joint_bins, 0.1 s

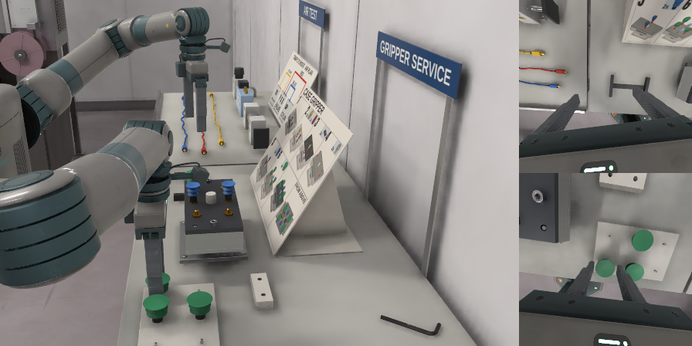R joints 109 46 -99 134 -77 84 -99, 432 -193 44, 0 0 -100, 9 -100 0, 54. L joints 130 67 -107 116 -68 101 -114, 467 400 162, -1 0 -100, 30 -95 0, 127. Torso joints 594. Base. Camera 571 -1010 584, 5 92 -38, 100 -5 1

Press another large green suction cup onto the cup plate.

128 128 128 128 128 128 128 6 128 128 128 128 128 128 128 253 128 128 128 128
